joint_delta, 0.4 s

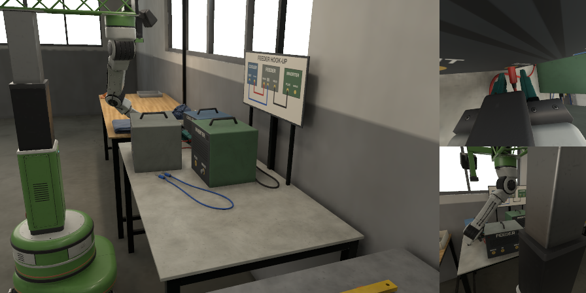R joints -103 45 121 69 -135 -47 44, 721 163 59, 60 -66 -45, 7 -52 85, 31. Torso joints 600. Base. Camera 162 -1823 655, 34 89 -29, 94 -35 3

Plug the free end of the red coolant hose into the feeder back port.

R485576503579524453471500 B500500500
